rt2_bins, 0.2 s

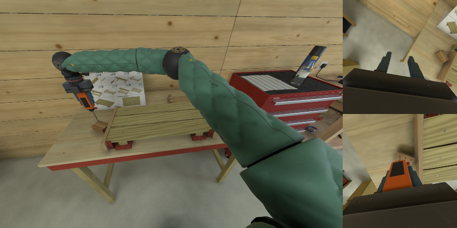R 743 372 196, -1 0 -100, 4 -100 0, 42. L 499 661 302, 51 18 -84, 34 -94 0, 46. Base. Head -9 39. Camera 143 -5 552, 76 -12 -63, -16 -99 1

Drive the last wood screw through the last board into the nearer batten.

0 128 128 128 128 128 128 181 128 128 128 128 128 128 149 128 128 128 128 128
